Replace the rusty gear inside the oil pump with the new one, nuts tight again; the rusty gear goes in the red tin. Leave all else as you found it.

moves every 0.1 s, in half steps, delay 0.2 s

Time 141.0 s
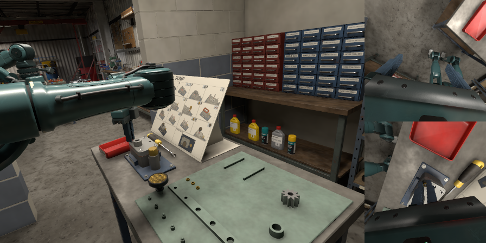C519 R445577434499600501514499599009e485519369 L356544456500600499582500442110e285510445

R502500500502376500500
R502500500500376500500
R500500500500376500500
R500500500500376498500
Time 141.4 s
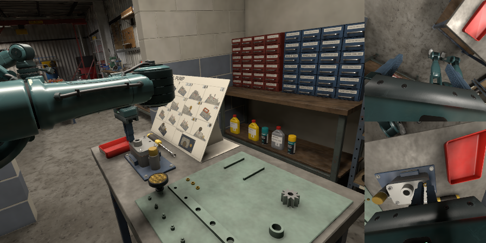C519 R445577433499600501432499573009e485518369 L356544456500600499582500442110e284510445

R500500500502376500500
R500502500502376500500
R500502502500376500500
R500502500500376498500
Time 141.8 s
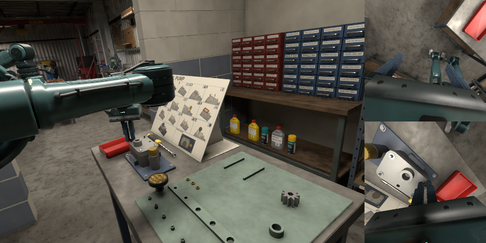C519 R445577433500600501400500492009e485517368 L356544456500600499582500442110e284510445

R500502500500376500500
R500502500500376500500
R498502500500376500500
R498502500500376500500e500494500
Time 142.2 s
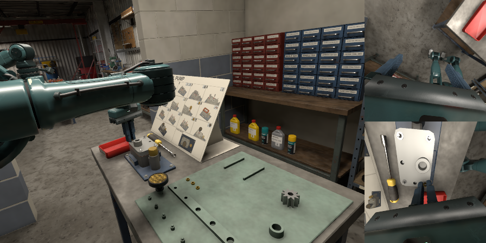C519 R445577433500600501444501417009e485517368 L356544456500600499582500442110e284510445

R498502500500376498500
R500502498500376498500
R500502498500378500500
R500502498500392500500
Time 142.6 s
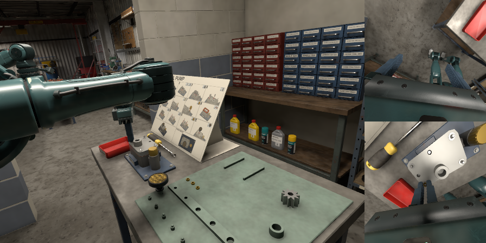C519 R445577434500600501530501405009e485516369 L356544456500600499582500442110e284510445

R500502498500410500500
R500502498498428500500
R500502498498444500500
R500498498500468498500
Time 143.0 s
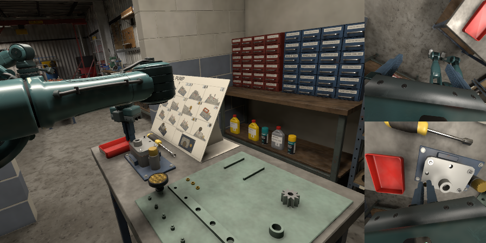C519 R445576434499600502588501453009e485516368 L356544456500600499582500442110e284510445

R500494498
hold
hold
hold
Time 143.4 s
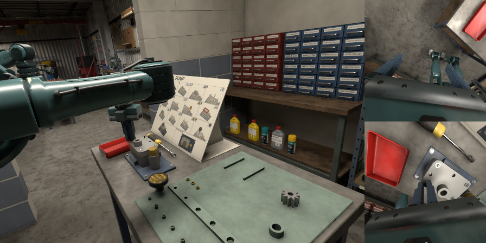C519 R445576434500600502598501478009e485516368 L356544456500600499582500442110e284510445

R502488498498512500500
R504478496498524500500
R516472486500542500500
R531472469500558502500
